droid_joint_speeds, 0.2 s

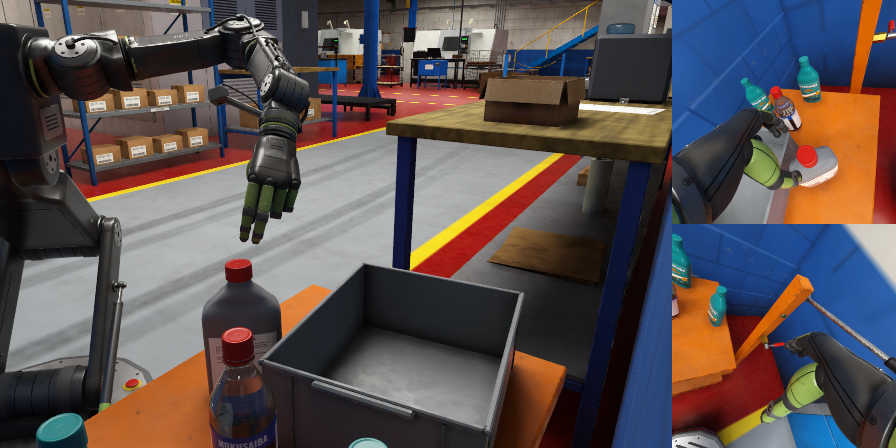R joints 109 6 -81 102 -106 100 -87, 419 75 1015, 0 0 -100, 100 0 0, 96, tips 15 -12 123, 21 106 124, 4 106 125, -13 107 122, -28 104 102. L joints 48 104 -65 95 125 -41 -20, 379 526 845, -1 -25 -97, -100 2 0, 64, tips 15 -7 124, 24 -86 125, 6 -86 125, -10 -40 66, -21 -39 60. Torso joints 307. Camera 1094 527 1094, -93 17 -33, 18 98 0

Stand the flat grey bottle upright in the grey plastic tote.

[0.00, 0.00, 0.00, 0.00, 0.00, 0.00, 0.00, 0.00, 0.000, 0.000, 0.000, 0.000, 0.000, 0.000, 0.000, 0.000, 0.000, 0.000, 0.000, 0.000, 0.000, 0.000, 0.000, -0.04, -0.02, -0.15, 0.08, 0.01, 0.21, -0.03, 0.33, 0.000, 0.000, 0.000, 0.000, 0.000, 0.000, 0.000, 0.000, 0.000, 0.000, 0.000, 0.000, 0.000, 0.000, 0.000, 0.000]
